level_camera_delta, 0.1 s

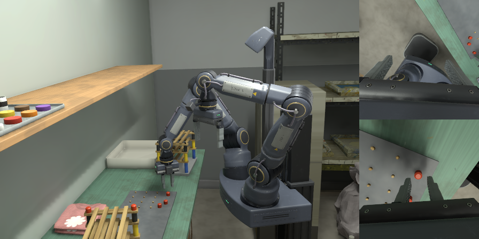R -89 729 1596, 0 100 0, 95 0 31, 33. L 89 383 1211, 0 100 0, -62 0 79, 110. Base. Camera 793, -1 24 97, 100 4 0

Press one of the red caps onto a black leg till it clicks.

R498522500 L500500500
